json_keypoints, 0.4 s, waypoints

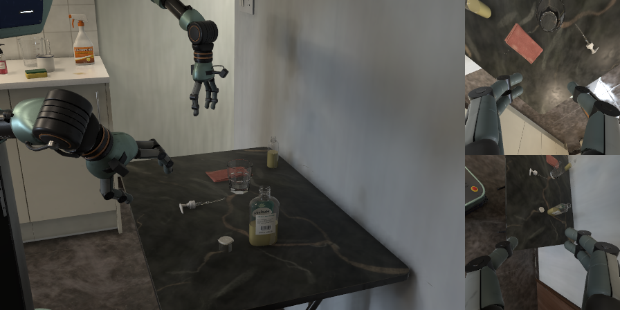R 595 -127 1053, 6 72 -69, 56 55 62, 75, tips 0 -49 146, 12 44 147, -12 44 147. L 356 512 1003, 0 0 -100, 0 -100 0, 72, tips 0 50 146, 12 -40 147, -12 -40 147. Camera 1106 -795 1427, -41 83 -36, 90 45 1
{"right": {"points": [588.2, -213.4, 1135.8, 568.5, -153.3, 1023.2, 621.6, -100.6, 1082.6], "thumb": [0.0, -48.9, 145.9], "index": [11.5, 43.7, 146.8], "middle": [-11.5, 43.7, 146.8]}, "left": {"points": [356.6, 511.8, 1122.9, 356.3, 465.5, 1003.0, 356.3, 557.6, 1002.8], "thumb": [0.0, 49.5, 146.0], "index": [11.5, -39.7, 146.9], "middle": [-11.5, -39.7, 146.9]}}

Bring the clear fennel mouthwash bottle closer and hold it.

{"right": {"points": [597.5, -187.3, 1111.2, 581.1, -82.6, 1041.7, 648.5, -73.9, 1086.7], "thumb": [0.0, -43.1, 145.9], "index": [11.5, 40.7, 146.8], "middle": [-11.5, 40.7, 146.8]}, "left": {"points": [356.5, 511.7, 1122.9, 356.3, 475.3, 1003.0, 356.3, 547.8, 1002.9], "thumb": [0.0, 35.0, 146.1], "index": [11.5, -33.6, 146.9], "middle": [-11.5, -33.6, 146.9]}}
